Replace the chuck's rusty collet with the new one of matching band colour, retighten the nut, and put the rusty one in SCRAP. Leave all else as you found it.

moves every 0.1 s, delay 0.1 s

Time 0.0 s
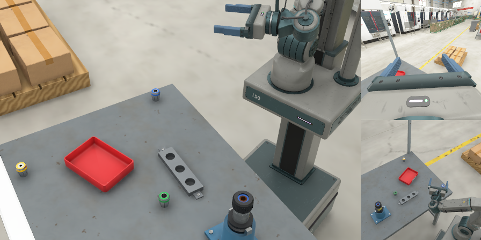C542 R526667543405508531531499595110e607624599

hold
B505500500
B517500500
B530500500
B534500500
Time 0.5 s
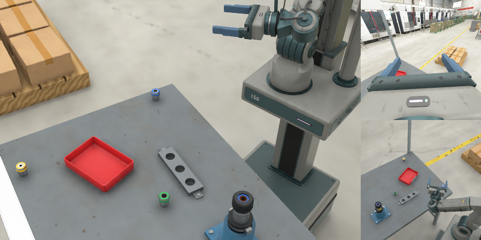C542 R524667540405508531531499595110e606624598

B526500500
hold
hold
hold
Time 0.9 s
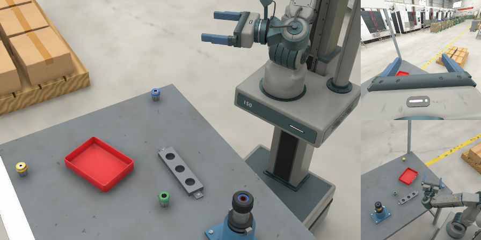C542 R518667533405508531532499595110e599624590

hold
hold
hold
R499502494495500500466
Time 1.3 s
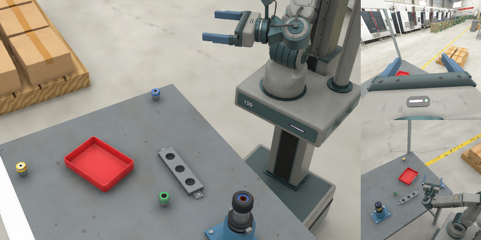C542 R518667533405508531531499595110e599624590

R496505486488499500500
R493509475477499500500
R491512467467500500500
R490515459456502499500
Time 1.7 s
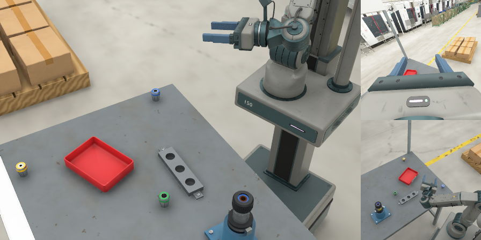C542 R517670527405515528531520593076e597624587

R490517455449504497500
R493516457446507495500
R495515459446510493500
R497515461447514491500
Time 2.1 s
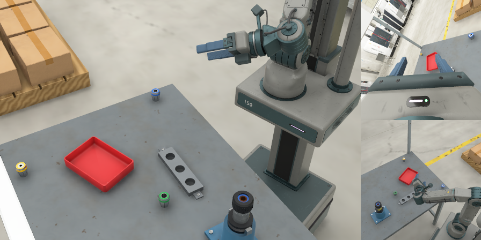C542 R513676509408537517539573556076e591623579

R498515461448517489500
R499514463450520487500
R501513464452523485500
R502513465454527484500
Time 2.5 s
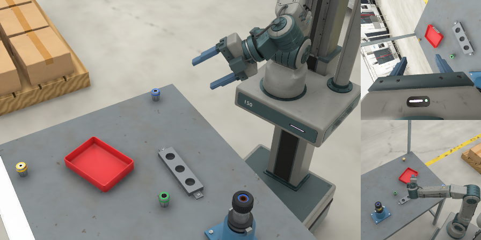C542 R513682493419559504558580484076e586624573

R504514464457530482500
R505514464460534481500
R506513465463537480500
R507514465466540479500
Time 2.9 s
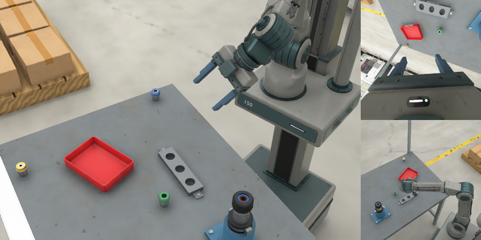C542 R515688479437578495551536422076e580625565

R508514465469542478500
R510513465473545478500
R511513465478547478500
R512514464482549478500
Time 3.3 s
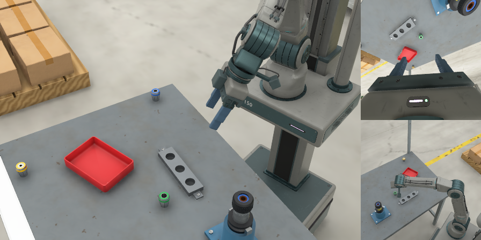C542 R519693465460591492497490401076e572629554

R513515463486550479500
R514515462490552480500
R516516461494553481500
R518518459497554483500
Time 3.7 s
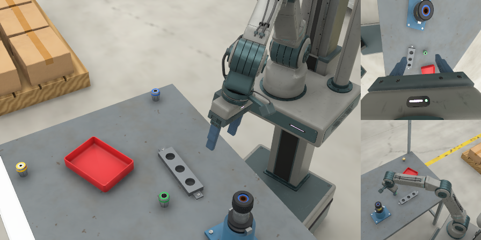C542 R525699450484599495429485431076e565638538

R519519459500553486500
R519520461500548492500
R516520466500541497500
R511517477500529499500
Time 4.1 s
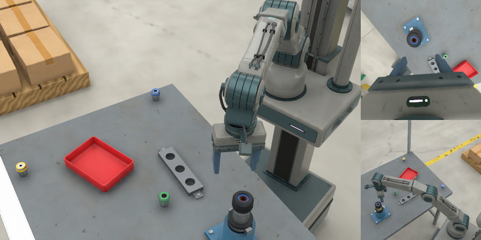C542 R532707434500600500400500495076e562654518

R506514487500518500500
R502508496
R501503499499503500500
hold
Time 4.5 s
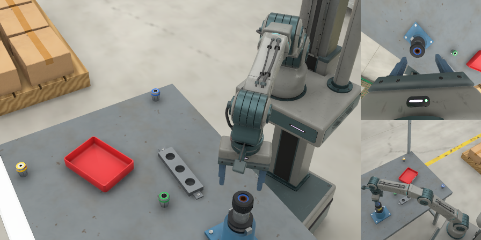C542 R535712429500600501402500517076e563661511

R499500500500500500500
hold
hold
hold
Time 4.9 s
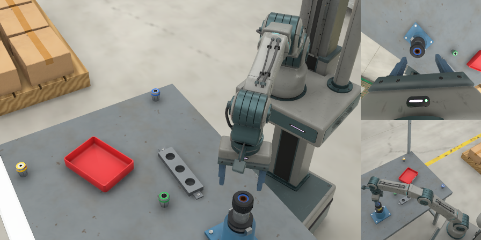C542 R535712429500600500402500518076e563660511

R501503499
R503508498
R506518496
R506525495
R505528496
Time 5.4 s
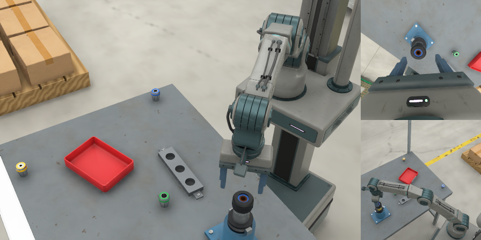C542 R536715428500600500402500518076e564661511

R502526498
R501520500
R500514501
R500507500
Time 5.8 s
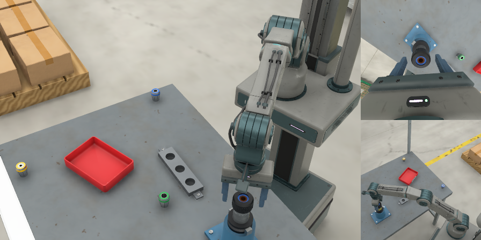C542 R537725427500600500402500518076e564662510

hold
hold
hold
R500500501499500500460
R500500501499500500460
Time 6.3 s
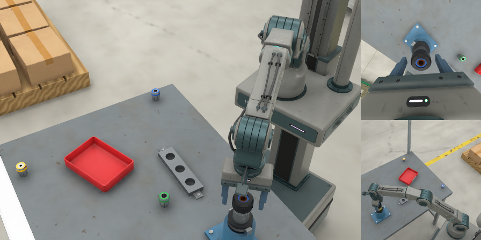C542 R537727427500600500402500518076e564662510

R500500501500500500460
R500499500500500500490
R500499500500495500490
R500499500500488500490
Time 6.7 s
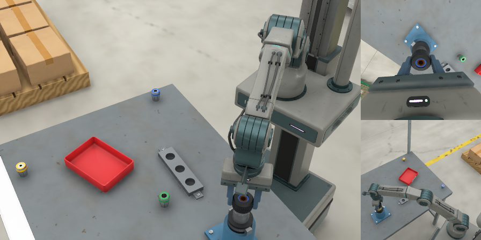C542 R537727427500600499402500517049e564661511

R500499500500474500500
R500499500500458500500
R500499500500447501500
R500499500500444501500
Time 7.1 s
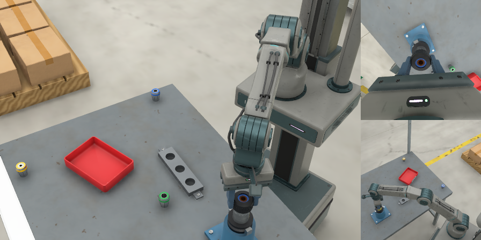C542 R537727427500600499403500475049e563661511

R501499500501444501500
R501499500500444501500e489502503
R501499500500444500500
R501499500500444500500
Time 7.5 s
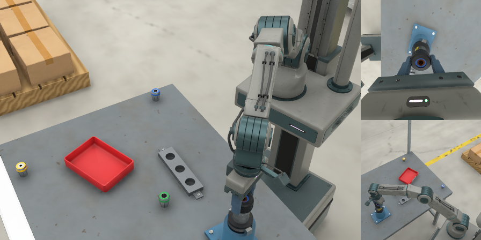C542 R537727427500600500450500414049e559662512

R501499501500444500500
R501499501500443500500
R501500501500443500500
R501500501500444500500
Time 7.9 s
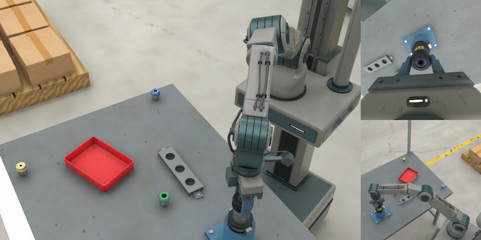C542 R537727427500600499526500403049e555663513

R501500501501444500500
R501500501501444500500e489505503
R501500501501444500500
R501500501501444501500
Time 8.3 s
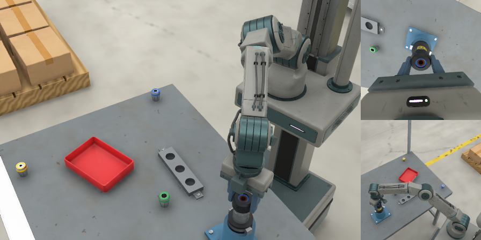C542 R537727426500600499587500450049e552664514

R501500501501444501500
R501500501501444501500
R501500501501444501500
R501500501500444501500
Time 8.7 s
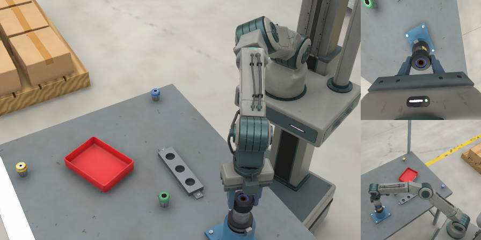C542 R537727426500600499596500526049e548666514

R501500501500444501500
R501500501500443501500e490506502
R501500501500443501500
R500500501500444501500
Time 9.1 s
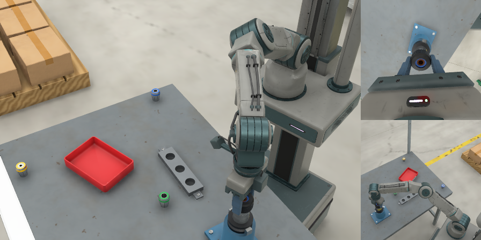C542 R537727427500600500549500587049e545668515

R500500501500444501500
R500501501500444500500
R501501501500444500500
R501501500500444500500
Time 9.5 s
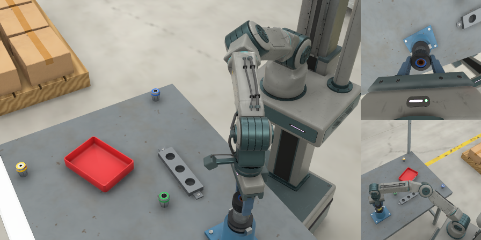C542 R537727427500600500473500596049e542670515

R501501500500444500500e492508500
R501501500500444500500
R501501500500449500500
R501501500500459500500
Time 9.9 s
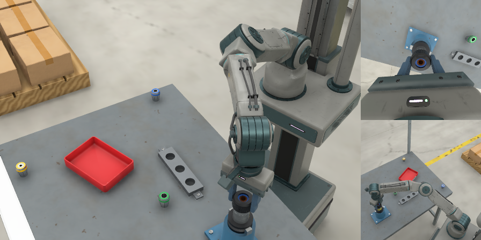C542 R537727427500600500413500549049e540673515

R501501500500473500500
R501501500500487500500
hold
hold
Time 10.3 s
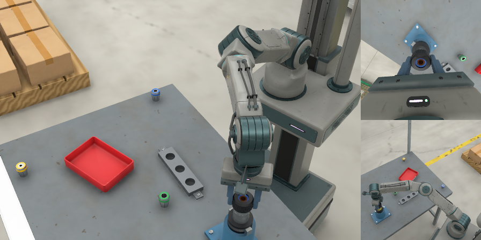C542 R537727427500600500402500518049e539674515

R501501500500500500512
hold
hold
hold
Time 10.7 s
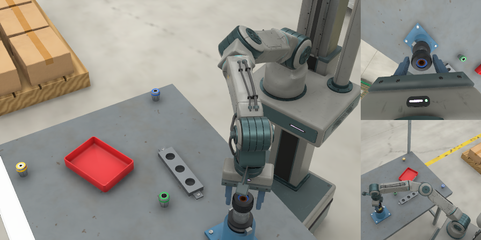C542 R537727427500600500402500518061e539674515

R500500500500502500500
R500499500500508500500
R500499500500518500500
R500499500500535500500
R500500500500549500500e504497500
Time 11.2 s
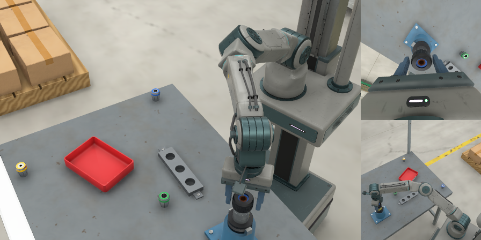C542 R537727427500600500404500530061e539674515

R500500500500557500500
R499500500500559500500
R499499500500559500500
R500499500500558500500
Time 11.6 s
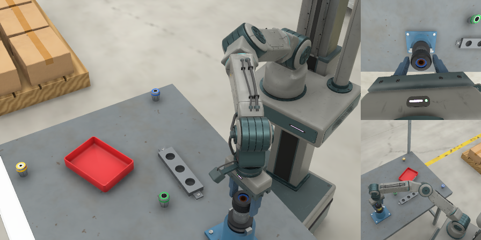C542 R537727427500600500450500587061e541672515

R500500501500559500500e505494500
R500500501500559500500
R500500501500559500500
R500500500500558500500
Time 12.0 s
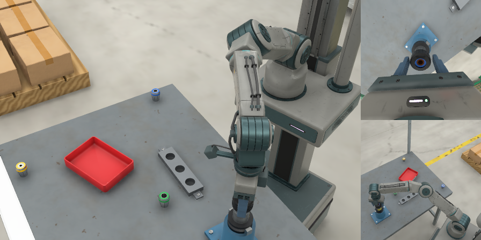C542 R537727427500600500530500595061e544669515

R500500500500559500500
R500500500500559500500
R500500500500559500500e506496499
R500499500500559500500
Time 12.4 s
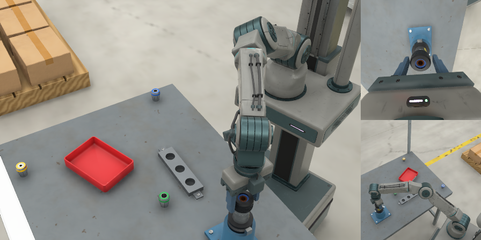C542 R537727427500600500590500543061e548666514

R499499500499559500500
R500499500499558500500
R500500500500558500500
R500500500500559500500
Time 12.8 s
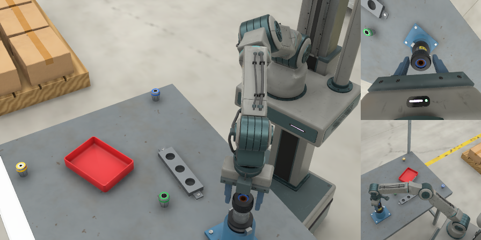C542 R537727427500600499593500463061e551664514

R500500500500559500500
R500499501500559500500e507498499
R500500501500559500500
R499500500499559500500
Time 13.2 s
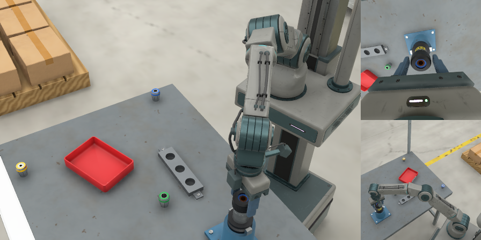C542 R537727427500600500535500406061e555663513

R500500500499558500500
R500499500499558500500
R500500500500559500500
R500500500500559500500
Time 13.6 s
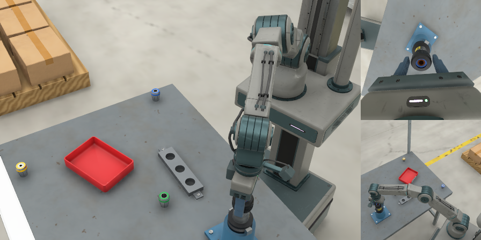C542 R537727427500600500455499411061e558662512

R500500500500559500500
R499500500499556500500e506499499
R500500500499543500500
R500500501500528500500
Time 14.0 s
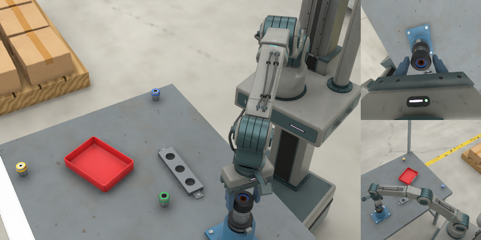C542 R537727427500600500404500472061e562662511

R500499501500520500500
R500500500500518500500
R500500500500518500500
R500501500500518500500e513500495
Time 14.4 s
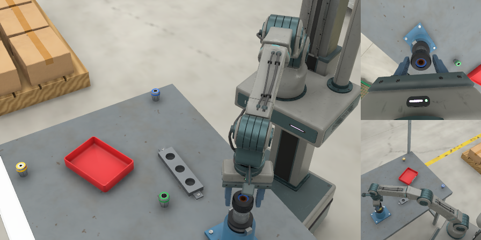C542 R537727427500600500400500506061e563661511

R500501501500518500500e527502490
R500500501500517500500e537506485
R500500500500517500500e538512482
R499498499500515500500e534516484
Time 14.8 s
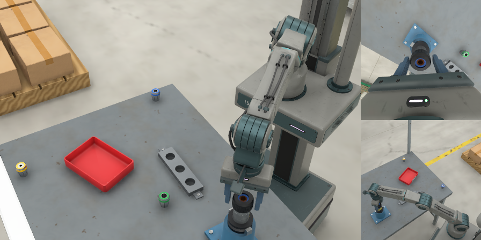C542 R537728427500600500405500531061e573662507

R499498500500509501500
R499498500
hold
hold
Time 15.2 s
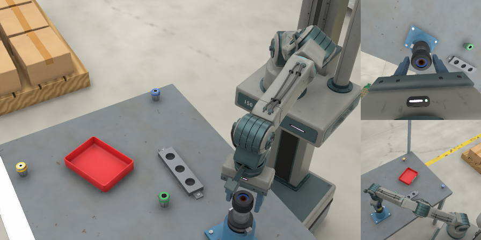C542 R537727427500600500410500544061e581666503

R500500500500500500500
R500500500500500500460
R500500500500500500460
R500500500500500500460
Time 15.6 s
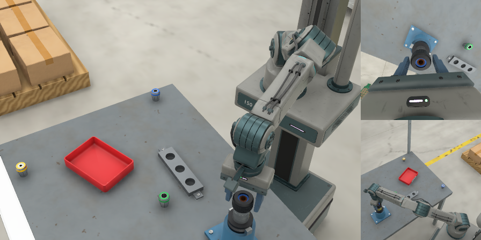C542 R537727427500600500410500544050e581666503

R500500500500500500490
R500500500500500500490
R500500500500495500490
R500499500500486500500
R500499500500471500500
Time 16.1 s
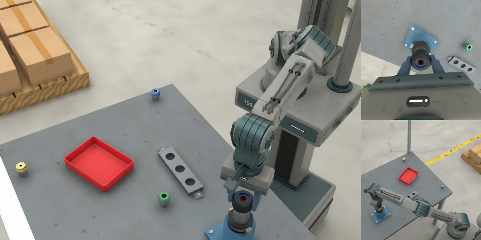C542 R537727427500600500409500542049e581666503

R500499500500455500500
R500499500500445500500
R500499500500441500500
R500499500501441500500
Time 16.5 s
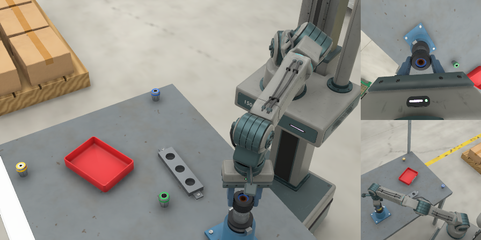C542 R537727427500600500401500488049e579665504

R500500501501441500500
R500500501500441500500e495497503
R500500501500441500500
R501500501500441500500
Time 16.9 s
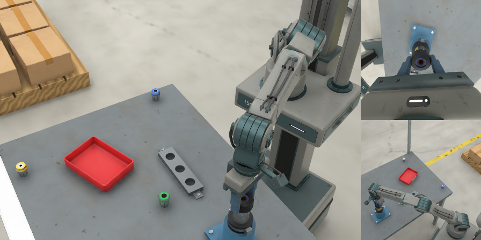C542 R537727427500600500442500418050e576663506

R501500501501441500500
R501500501501441500500
R501500501501442500500
R501500501501442500500
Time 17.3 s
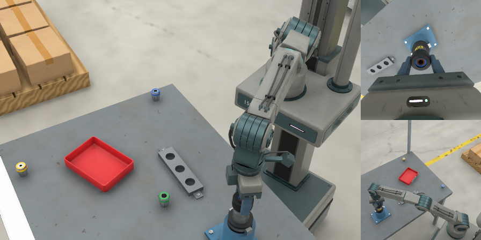C542 R537727427500600499521499402050e572662507

R501500501501441500500
R501500502501441500500
R501501502501441501500
R500501502501441501500
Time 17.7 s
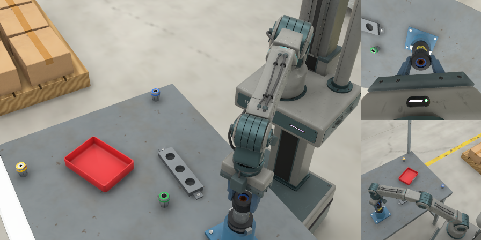C542 R537727426500600499586499449049e568662509

R500501502501441501500
R500501502501441501500
R500501502501441501500
R500501502501441501500
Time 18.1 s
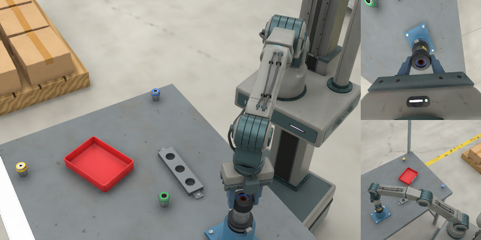C542 R537727426501600499596500529049e564661510

R500501502500442501500
R500501501500442501500
R500501501500441501500
R500501501500441501500
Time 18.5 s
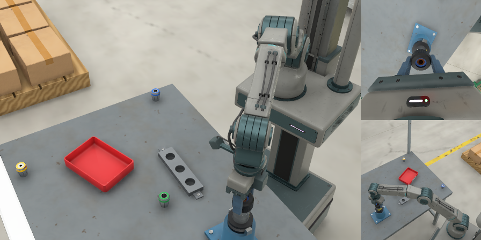C542 R537726427501600500544500590049e561662511

R500501501500441501500
R500501501500441500500
R500501501500441500500
R500502501500441500500e494501502
